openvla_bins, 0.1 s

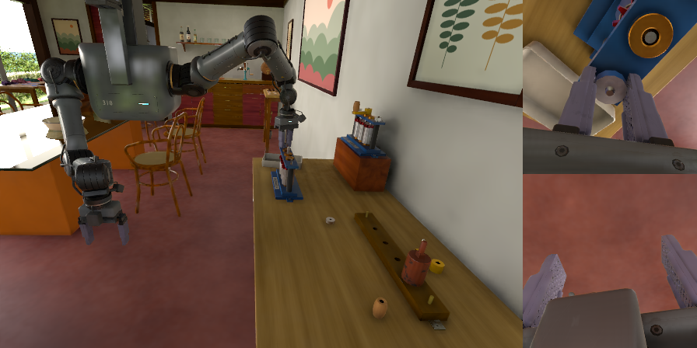R -465 197 808, -4 92 40, -100 -2 -4, 94. L 106 -134 1192, -3 92 40, -88 16 -44, 28. Base. Camera 1303, 4 -92 -40

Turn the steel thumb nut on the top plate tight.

128 128 128 128 128 128 255 128 128 128 125 165 144 44 128 128 128
